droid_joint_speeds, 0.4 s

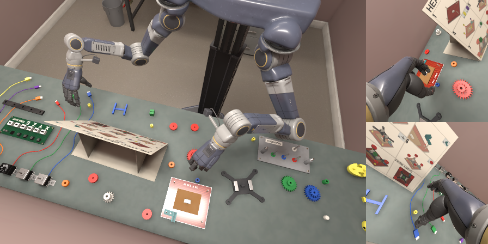R joints 64 40 -25 83 45 -92 -41, 472 -474 135, 0 0 -100, 97 23 0, 96, tips 15 -12 123, 21 106 124, 4 106 125, -13 107 122, -28 104 102. L joints 54 51 -73 112 42 -82 21, 481 157 166, 0 0 -100, -94 35 0, 42, tips 15 -18 125, 24 -76 126, 6 -76 126, -10 -40 66, -22 -39 59. Torso joints 621. Base. Camera 726 193 921, -42 -21 -88, -50 86 3

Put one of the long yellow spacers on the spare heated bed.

[0.06, 0.06, 0.02, -0.32, 0.11, 0.07, -0.35, 0.00, 0.000, 0.000, 0.000, 0.000, 0.000, 0.000, 0.000, 0.000, 0.000, 0.000, 0.000, 0.000, 0.000, 0.000, 0.000, -0.78, -0.14, -0.18, 0.05, -0.73, -0.31, 0.97, 0.63, 0.000, -0.008, -0.001, 0.000, 0.006, -0.002, 0.000, 0.005, -0.001, 0.000, 0.000, 0.000, 0.000, 0.000, 0.000, 0.003, 0.000, 0.000, 0.000]
